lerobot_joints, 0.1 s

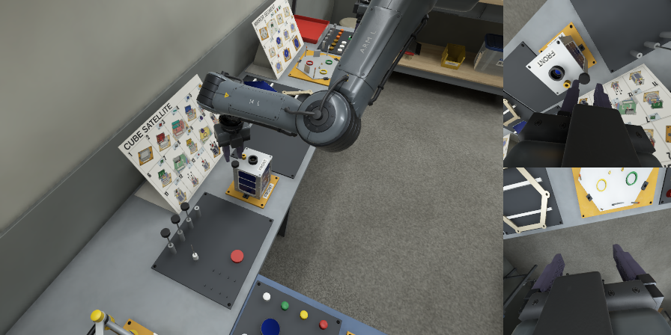R joints -18 102 -44 129 -29 -22 112, 170 -440 278, 0 0 -100, 0 -100 0, 94. L joints 7 45 -23 92 -77 -44 -126, 369 361 190, 2 -1 -100, 70 71 1, 30. Torso joints 770. Base. Camera 55 901 862, 27 -59 -76, -91 -42 0
{"right_j1.pos": -17.6, "right_j2.pos": 102.3, "right_j3.pos": -44.3, "right_j4.pos": 128.7, "right_j5.pos": -29.4, "right_j6.pos": -22.5, "right_j7.pos": 112.0, "right_grip.pos": 100, "left_j1.pos": 7.2, "left_j2.pos": 45.3, "left_j3.pos": -22.8, "left_j4.pos": 91.8, "left_j5.pos": -77.1, "left_j6.pos": -44.2, "left_j7.pos": -126.3, "left_grip.pos": 32, "t1.pos": 769.5, "forward.pos": 0.0, "left.pos": 0.0, "turn_left.pos": 0.0}

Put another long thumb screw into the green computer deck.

{"right_j1.pos": -17.7, "right_j2.pos": 102.5, "right_j3.pos": -44.4, "right_j4.pos": 128.7, "right_j5.pos": -29.3, "right_j6.pos": -22.5, "right_j7.pos": 112.0, "right_grip.pos": 100, "left_j1.pos": 5.7, "left_j2.pos": 50.0, "left_j3.pos": -23.4, "left_j4.pos": 94.2, "left_j5.pos": -71.5, "left_j6.pos": -39.2, "left_j7.pos": -105.7, "left_grip.pos": 32, "t1.pos": 769.8, "forward.pos": -0.1, "left.pos": -0.3, "turn_left.pos": 0.0}
